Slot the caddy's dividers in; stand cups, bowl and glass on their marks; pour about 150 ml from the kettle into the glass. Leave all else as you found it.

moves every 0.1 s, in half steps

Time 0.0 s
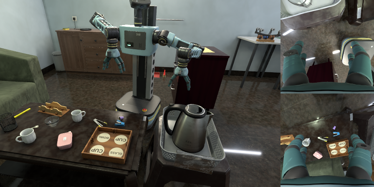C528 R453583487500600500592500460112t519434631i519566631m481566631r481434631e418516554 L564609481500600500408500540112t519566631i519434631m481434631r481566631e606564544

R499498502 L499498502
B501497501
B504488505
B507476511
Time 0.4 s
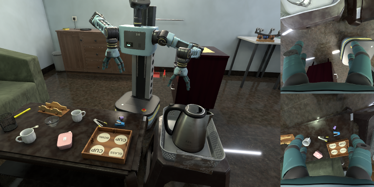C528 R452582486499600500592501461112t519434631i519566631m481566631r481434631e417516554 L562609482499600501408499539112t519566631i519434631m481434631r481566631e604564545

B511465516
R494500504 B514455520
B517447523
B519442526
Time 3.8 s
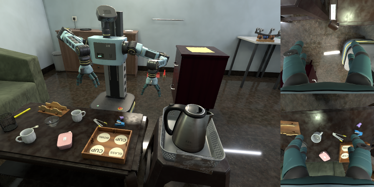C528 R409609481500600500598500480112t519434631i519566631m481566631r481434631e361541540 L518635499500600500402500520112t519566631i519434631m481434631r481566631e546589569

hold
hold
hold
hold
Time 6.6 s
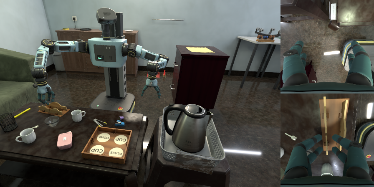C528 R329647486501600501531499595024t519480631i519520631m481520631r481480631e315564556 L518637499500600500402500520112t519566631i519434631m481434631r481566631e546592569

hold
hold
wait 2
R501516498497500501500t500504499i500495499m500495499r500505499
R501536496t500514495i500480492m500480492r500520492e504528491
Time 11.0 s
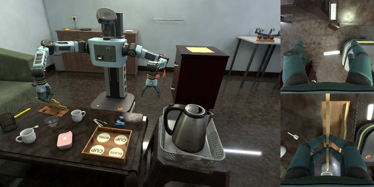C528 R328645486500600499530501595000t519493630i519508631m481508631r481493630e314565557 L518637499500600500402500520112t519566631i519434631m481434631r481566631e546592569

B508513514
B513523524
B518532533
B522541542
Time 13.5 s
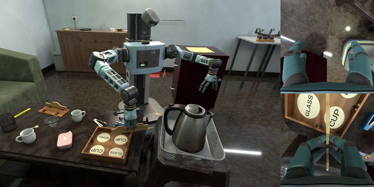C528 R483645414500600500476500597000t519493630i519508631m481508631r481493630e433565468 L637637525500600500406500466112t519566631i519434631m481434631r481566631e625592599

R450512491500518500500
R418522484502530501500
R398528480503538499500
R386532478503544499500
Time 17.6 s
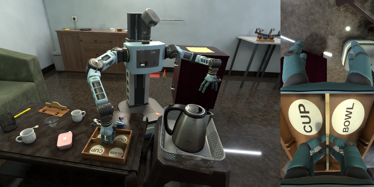C528 R453664407502600502516498599000t519493630i519508630m481508630r481493630e426577470 L638637525500600500406500466112t519566631i519434631m481434631r481566631e625592599

R500500500
hold
hold
hold
hold
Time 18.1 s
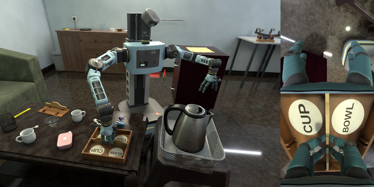C528 R453664407502600502516498599000t519493630i519508630m481508631r481492631e426577470 L638637525500600500406500466112t519566631i519434631m481434631r481566631e625592599

hold
R499502502t500516492i500473482m500472481r500527482
Rt500503499i500495498m500495498r500505498
Rt500498500i500502500m500502500r500498500
Rt500496500i500504500m500504500r500496500
Rt500492500i500507500m500508500r500492500
Rt500488501i500511500m500511500r500488500
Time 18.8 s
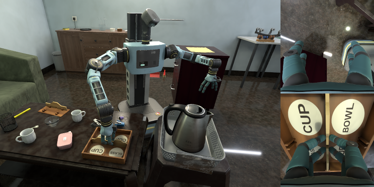C528 R453665407502600502516498599008t519488630i519512631m481512631r481488631e426577470 L637637525500600500406500466112t519566631i519434631m481434631r481566631e625592599

Rt500492501i500508500m500508500r500491500
Rr500495500
Rr500499500
hold
R499490502
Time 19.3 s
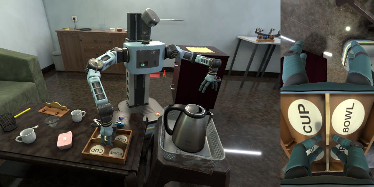C528 R453665407502600502516498599024t519480631i519520631m481520631r481480631e426577470 L637637525500600500406500466112t519566631i519434631m481434631r481566631e625592599

R497468503
R488444510
R469428525
R445428543500502500500
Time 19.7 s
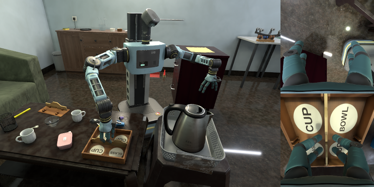C528 R451657408502600502516498599024t519480631i519520631m481520631r481480631e421573472 L638637525500600500406500466112t519566631i519434631m481434631r481566631e625592599

R422448564
R404470579500504500500
R396486587
R392494587502504501500
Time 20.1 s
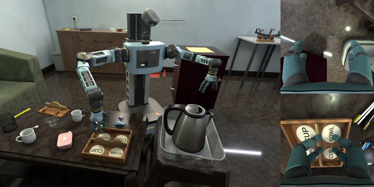C528 R436651420502600501517499598024t519480631i519520631m481520631r481480631e404570485 L637637525500600500406500466112t519566631i519434631m481434631r481566631e625592599

R391496589502504501500
R389496588502504501500
R388496590501504503500
R389496588
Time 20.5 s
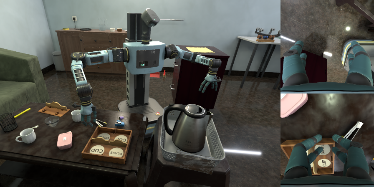C528 R418650434502600501520499598024t519480631i519520631m481520631r481480631e392574503 L637637525500600500406500466112t519566631i519434631m481434631r481566631e625592599

R389496588499504502500
R389496588500504500500
R388496590502504501500
R388496590502504501500
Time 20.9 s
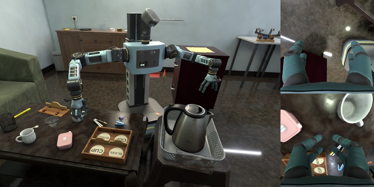C528 R400649448502600500522499598024t519480631i519520631m481520631r481480631e386579522 L637637525500600500406500466112t519566631i519434631m481434631r481566631e625592599

R390494591501504503500e496520595
R391494589501504503500e502520591
R391494589501504503500
R391496589499504502500
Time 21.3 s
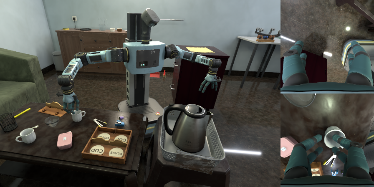C528 R381648462501600500524499597024t519480631i519520631m481520631r481480631e385582538 L637637525500600500406500466112t519566631i519434631m481434631r481566631e625592599

R389496588499504502500
R390496586499504502500e511502560
R390494586501504503500e511502549
R392494587501504503500e510504540
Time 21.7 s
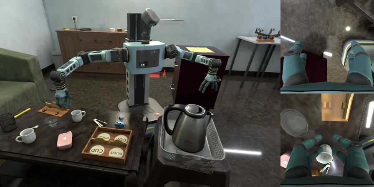C528 R363648477501600500526500597024t519480631i519520631m481520631r481480631e387582548 L637637525500600500406500466112t519566631i519434631m481434631r481566631e625592599

R392494587501504503500e509502531
R392496587499504502500
R392496587499504502500
R401496580
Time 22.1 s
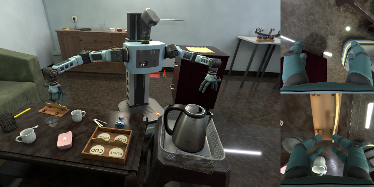C528 R344647491501600499528500596024t519480631i519520631m481520631r481480631e388582553 L637637525500600500406500466112t519566631i519434631m481434631r481566631e625592599

R417496567501504503500
R441496548e497504492
R467498526e500506496
Re501506498
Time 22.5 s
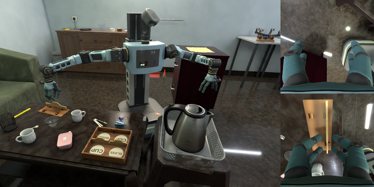C528 R333646500501600500530500595024t519480631i519520631m481520631r481480631e388582552 L637637525500600500406500466112t519566631i519434631m481434631r481566631e625592599

hold
hold
R500500500500500500500
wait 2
R501520498t500504500i500497500m500497500r500503500
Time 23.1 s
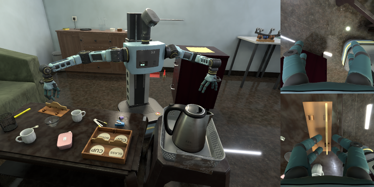C528 R332647501500600500530500595024t519480631i519520631m481520631r481480631e388583552 L637637525500600500406500466112t519566631i519434631m481434631r481566631e625592599

R504542495t500504499i500494499m500494499r500506499
R504556495t500514495i500480492m500479492r500521492
R503558499t500505498i500494498m500494498r500506498
R500548500t500513495i500483492m500482492r500518492
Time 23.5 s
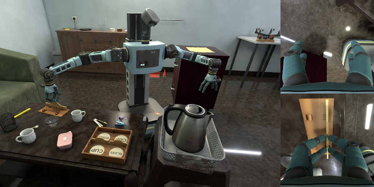C528 R333654500500600500530500595001t519490628i519508627m481507627r481493627e388585551 L637637525500600500406500466112t519566631i519434631m481434631r481566631e625592599

R500536500t500494503i500508504m500509504r500491504
Rt500493504i500510505m500510505r500490505
Rt500491503i500512505m500512505r500488505
Rt500496501i500506502m500506502r500494502
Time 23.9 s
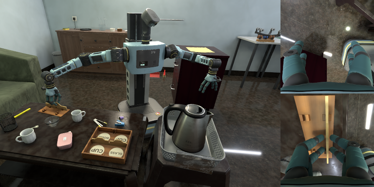C528 R333659500500600500530500595015t519484631i519515631m481515631r481484631e388586550 L637637525500600500406500466112t519566631i519434631m481434631r481566631e625592599

Rt500499500i500501500m500501500r500499500
R501498503t500501500i500499500
hold
Rm500499500r500501500
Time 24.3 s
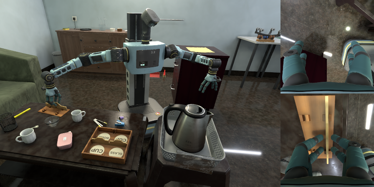C528 R333659500500600500530500595017t519484631i519517631m481517631r481483631e388586550 L637637525500600500406500466112t519566631i519434631m481434631r481566631e625592599

Rr500501500
hold
Rt500504500i500496500m500496500r500504500
Rt500506500i500495500m500494500r500505500
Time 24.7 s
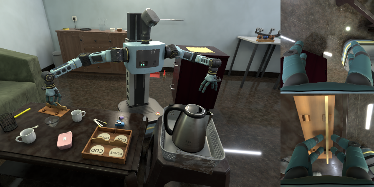C528 R333659500500600500530500595015t519485631i519516631m481516631r481484631e388586550 L637637525500600500406500466112t519566631i519434631m481434631r481566631e625592599

Ri500495500r500505500
Rt500506500i500495500m500494500r500505500
Rt500506500i500495500m500494500r500505500
Rt500504500i500495500m500494500r500505500
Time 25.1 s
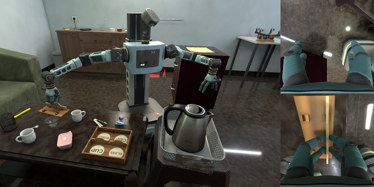C528 R333659500500600500530500595003t519491632i519511631m481510632r481490631e388586550 L637637525500600500406500466112t519566631i519434631m481434631r481566631e625592599

Rt500502499i500498499m500498499r500501499
Rt500512494i500484492m500483491r500515492
Rt500523486i500469479m500468478r500531479
Rt500531478i500458464m500458463r500541465
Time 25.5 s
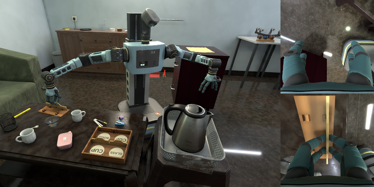C528 R333659500500600500530500595000t519493631i519509631m481508631r481492631e388586550 L637637525500600500406500466112t519566631i519434631m481434631r481566631e625592599

R500496500i500459466m500459465r500540467
R500478500t500529480
R501452498
R507420494500498500500i500459466e502474518
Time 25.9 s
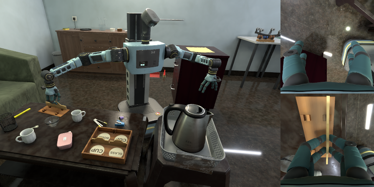C528 R333656500500600500530500595000t519493630i519508631m481508631r481492630e388585550 L637637525500600500406500466112t519566631i519434631m481434631r481566631e625592599

R518396487500494500500e501470520
R543404467500482500500
R570430445500470500500
R594462427500462500500
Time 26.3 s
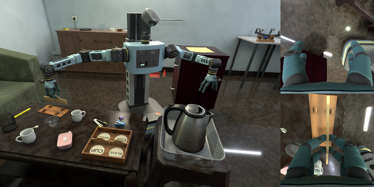C528 R338641495500600500522500598000t519493630i519508631m481508631r481492630e388580553 L637637525500600500406500466112t519566631i519434631m481434631r481566631e625592599

R606484418500458500500e497496492
R609496415501456498500e495504481
R610500414501454498500e492504471
R610502414501454498500e490500464
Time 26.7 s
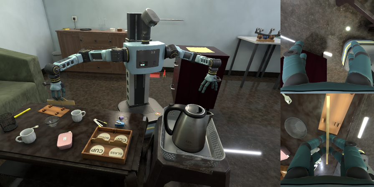C528 R356639482499600500497500600000t519493630i519508631m481508631r481492630e387580551 L637637525500600500406500466112t519566631i519434631m481434631r481566631e625592599

R612502414501454498500e488498453
R612502414501454498500e488496446
R613502412500454500500e489498434
R612502414500454500500
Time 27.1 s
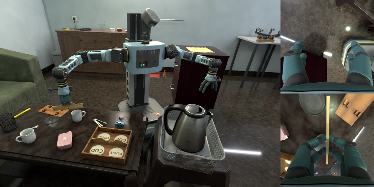C528 R375640468499600501471499596000t519493630i519508631m481508631r481492630e385579542 L637637525500600500406500466112t519566631i519434631m481434631r481566631e625592599

R610500414498454499500
R609500415499454497500
R609500415501454498500
R609502415501456498500
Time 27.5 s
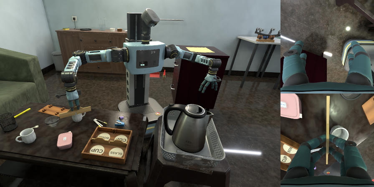C528 R393640453499600501447498585000t519493630i519508631m481508631r481492630e385577528 L637637525500600500406500466112t519566631i519434631m481434631r481566631e625592599

R609502415500456500500
R609502415498456499500
R609500415498454499500
R609500415499454497500
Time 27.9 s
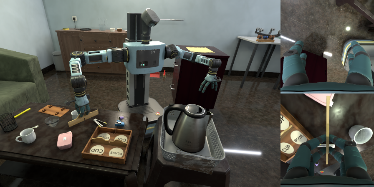C528 R411641439498600501427498568000t519493630i519508631m481508631r481492630e388574510 L637637524500600500406500466112t519566631i519434631m481434631r481566631e625592599

R609500415500454500500
R609500415500456500500
R609500415498456499500e570484396 Le501500498
R609500415498456499500
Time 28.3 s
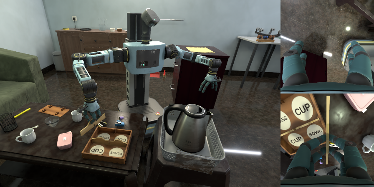C528 R430641425498600502412497547000t519493630i519508631m481508631r481492630e398573492 L637637524500600500406500466112t519566631i519434631m481434631r481566631e625592599

R608500415498454499500
R601508421498458499500
R592520428498462499500
R567534448498472499500
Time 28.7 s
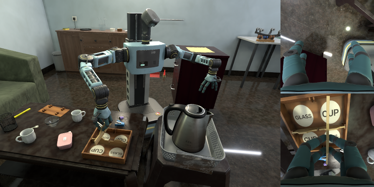C528 R447643411498600501403498524000t519493630i519508631m481508631r481492630e414572477 L637637524500600500406500466112t519566631i519434631m481434631r481566631e625592599

R539542470
R516536487498492499500
Rt500528481i500459465m500459465
hold
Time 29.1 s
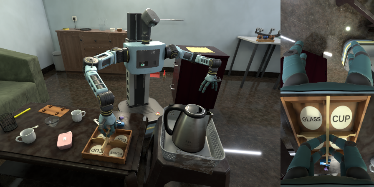C528 R453648407498600501401498516000t519493630i519508631m481507631r481492630e420574473 L637637524500600500406500466112t519566631i519434631m481434631r481566631e625592599

hold
R499500502
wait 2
R500502500500496500500
R500504500500494500500
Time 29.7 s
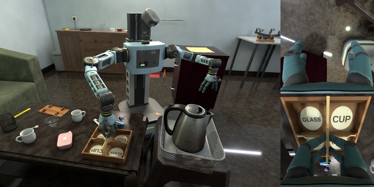C528 R453649407498600501401498516000t519493630i519508631m481507631r481492630e420574473 L637637525500600500406500466112t519566631i519434631m481434631r481566631e625592599

R500508500
R499510502
R499512502
R499514502
